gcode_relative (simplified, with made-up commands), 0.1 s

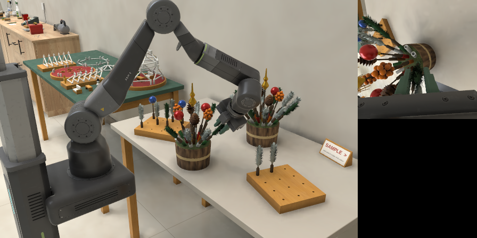R 516 -166 194, 1 64 -76, 8 -76 -64, 25. Base. Camera -312 -1103 756, 52 76 -39, 82 -57 -3

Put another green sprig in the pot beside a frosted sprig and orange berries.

G91 G1 X0.0 Y0.0 Z0.0 A0.0 B0.0 C0.0 S47.6
